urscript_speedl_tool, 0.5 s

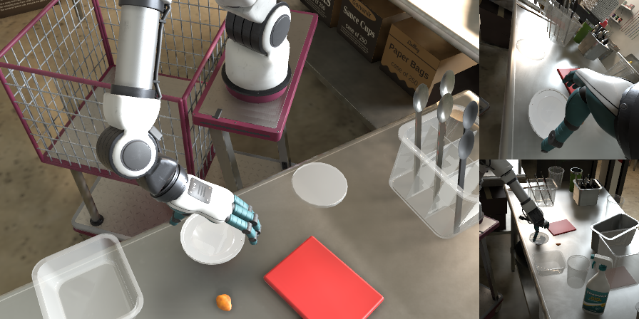R -46 713 454, 2 100 -1, 99 -2 -11, 96, tips 15 -25 115, 21 119 115, 4 120 117, -13 120 113. Camera 775, 0 76 65, 100 0 0

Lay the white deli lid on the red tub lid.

speedl(in_tool([0.000, 0.000, 0.023, 0.00, 0.00, 0.00]), a=5)
rq_move(0)
set_thumb([0.000, 0.000, 0.000])
set_index([0.000, 0.000, 0.000])
set_middle([0.000, 0.000, 0.000])
set_ring([0.000, 0.000, 0.000])
